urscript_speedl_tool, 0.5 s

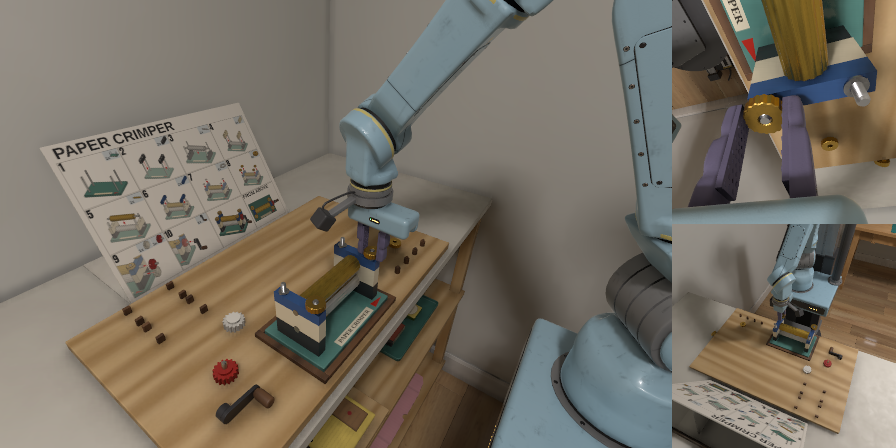R 57 344 492, 0 100 0, -79 0 62, 25. Camera 1277, 1 52 85, 100 -2 0

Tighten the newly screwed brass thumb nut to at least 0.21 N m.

speedl(in_tool([-0.023, -0.014, 0.000, 0.01, 0.00, 2.18]), a=5)
rq_move(255)
